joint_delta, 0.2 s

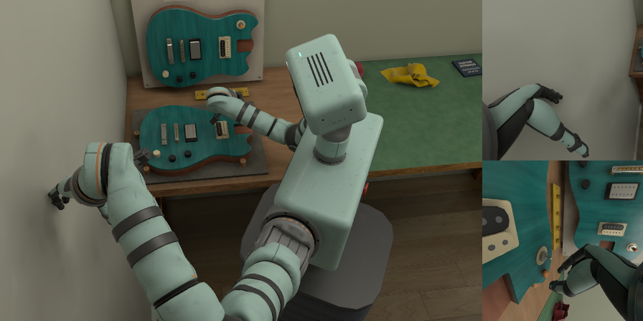R joints 17 19 4 89 9 -132 70, 378 -484 77, -57 -42 -71, 60 -80 0, 9, tips 13 24 105, 13 55 106, 5 37 63. L joints 17 123 21 108 144 -94 60, 347 344 544, 0 0 -100, -100 0 0, 81, tips 13 10 103, 18 -89 104, 4 -90 105. Torso joints 395. Base. Camera -67 665 1223, 24 -60 -76, -92 -39 2

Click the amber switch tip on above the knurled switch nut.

R496501493484495518507499t500500500i500500500m500500500 Lm500500500 B500500500
